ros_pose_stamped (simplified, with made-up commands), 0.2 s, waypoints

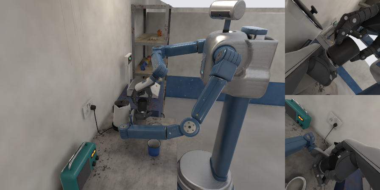R 606 257 245, 0 -1 -100, 99 15 0, 61, tips 21 23 177, 34 104 178, 9 106 178, -14 61 80, -31 59 73. L 559 212 144, -82 -57 -2, -57 82 -4, 1, tips 23 -47 170, 29 -74 174, 6 -64 170, -17 -68 169, -39 -120 156. Camera 406 1387 869, 15 -89 -44, -98 -17 0
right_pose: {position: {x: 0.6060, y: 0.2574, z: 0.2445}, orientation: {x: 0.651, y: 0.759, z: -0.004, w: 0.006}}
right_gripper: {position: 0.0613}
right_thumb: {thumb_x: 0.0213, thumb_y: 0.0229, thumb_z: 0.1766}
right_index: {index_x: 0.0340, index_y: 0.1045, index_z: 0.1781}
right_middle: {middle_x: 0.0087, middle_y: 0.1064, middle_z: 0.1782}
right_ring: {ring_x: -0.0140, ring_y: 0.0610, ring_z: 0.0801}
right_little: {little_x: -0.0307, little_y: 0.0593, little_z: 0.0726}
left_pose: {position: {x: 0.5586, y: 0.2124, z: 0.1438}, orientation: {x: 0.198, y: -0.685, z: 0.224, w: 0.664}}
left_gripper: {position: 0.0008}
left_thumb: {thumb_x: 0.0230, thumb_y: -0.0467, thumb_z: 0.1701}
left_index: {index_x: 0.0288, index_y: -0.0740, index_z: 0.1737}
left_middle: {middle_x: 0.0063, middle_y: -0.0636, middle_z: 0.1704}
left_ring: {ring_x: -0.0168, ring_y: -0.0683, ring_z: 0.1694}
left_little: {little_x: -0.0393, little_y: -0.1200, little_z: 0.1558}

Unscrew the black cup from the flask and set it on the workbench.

right_pose: {position: {x: 0.6055, y: 0.2575, z: 0.2453}, orientation: {x: 0.479, y: 0.878, z: 0.002, w: 0.000}}
right_gripper: {position: 0.0466}
right_thumb: {thumb_x: 0.0223, thumb_y: 0.0579, thumb_z: 0.1696}
right_index: {index_x: 0.0320, index_y: 0.0875, index_z: 0.1751}
right_middle: {middle_x: 0.0083, middle_y: 0.0885, middle_z: 0.1732}
right_ring: {ring_x: -0.0143, ring_y: 0.0615, ring_z: 0.0799}
right_little: {little_x: -0.0300, little_y: 0.0592, little_z: 0.0727}
left_pose: {position: {x: 0.5577, y: 0.2132, z: 0.1426}, orientation: {x: 0.197, y: -0.681, z: 0.226, w: 0.667}}
left_gripper: {position: 0.0000}
left_thumb: {thumb_x: 0.0249, thumb_y: -0.0758, thumb_z: 0.1609}
left_index: {index_x: 0.0279, index_y: -0.0511, index_z: 0.1641}
left_middle: {middle_x: 0.0065, middle_y: -0.0629, middle_z: 0.1695}
left_ring: {ring_x: -0.0166, ring_y: -0.0661, ring_z: 0.1682}
left_little: {little_x: -0.0394, little_y: -0.1201, little_z: 0.1558}
